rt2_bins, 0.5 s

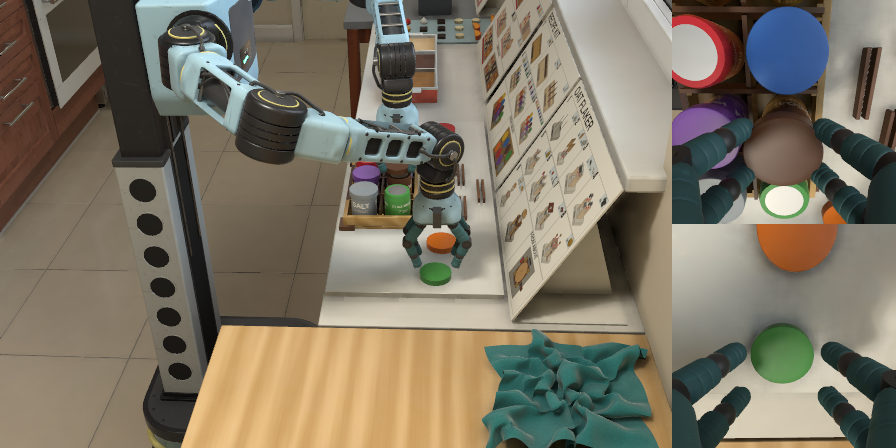R 494 -301 821, 0 1 -100, 100 0 0, 51, tips 19 -34 131, 19 34 131, -19 34 131, -19 -34 131. L 416 -36 866, 0 0 -100, 100 0 0, 40, tips 19 27 130, 19 -29 131, -19 -29 131, -19 27 131. Base. Camera 480 -1524 1673, -11 84 -54, 99 10 -5

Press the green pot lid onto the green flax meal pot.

0 127 129 104 127 129 128 129 128 126 128 128 130 128 128 129 129 128 126 128 130 128 111 128 128 128 199 128 118 123 128 142 119 128 141 119 128 114 119 128 128 128
